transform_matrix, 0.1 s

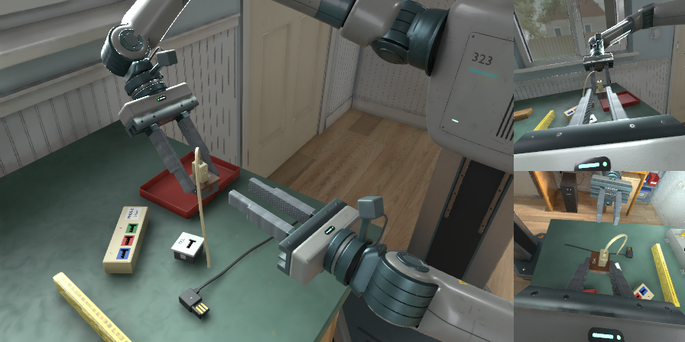R 573 -346 121, 2 71 -71, 100 -3 1, 44. L 582 -227 159, -3 -100 0, -100 3 0, 33. Camera 950 102 560, -62 -52 -59, -66 75 3
right matrix: 0.014 1.000 0.022 0.573 0.707 -0.026 0.707 -0.346 0.707 0.005 -0.707 0.121; gripper: 0.044
left matrix: 0.002 -1.000 -0.031 0.582 -0.002 0.031 -1.000 -0.227 1.000 0.002 -0.002 0.159; gripper: 0.033

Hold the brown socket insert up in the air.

right matrix: 0.014 1.000 0.022 0.573 0.707 -0.025 0.707 -0.346 0.708 0.006 -0.707 0.121; gripper: 0.034
left matrix: 0.002 -1.000 -0.030 0.581 -0.003 0.030 -1.000 -0.231 1.000 0.002 -0.003 0.159
